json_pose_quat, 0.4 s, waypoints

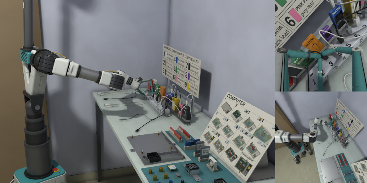R 815 -230 53, 75 -46 -49, -56 -4 -83, 7, tips 0 -7 166, 14 1 167, -9 1 165. Base. Camera -624 -1906 796, 58 76 -31, 80 -60 1
{"arm": {"position": [0.815, -0.230, 0.053], "rotation": [0.171, -0.542, 0.670, -0.477], "gripper": 0.007, "thumb": [0.000, -0.007, 0.166], "index": [0.014, 0.001, 0.167], "middle": [-0.009, 0.001, 0.165]}, "base": [0.000, 0.000, 0.000]}

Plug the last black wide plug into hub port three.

{"arm": {"position": [0.814, -0.229, 0.054], "rotation": [0.172, -0.541, 0.668, -0.482], "gripper": 0.028, "thumb": [0.000, -0.018, 0.168], "index": [0.016, 0.011, 0.168], "middle": [-0.019, 0.013, 0.168]}}
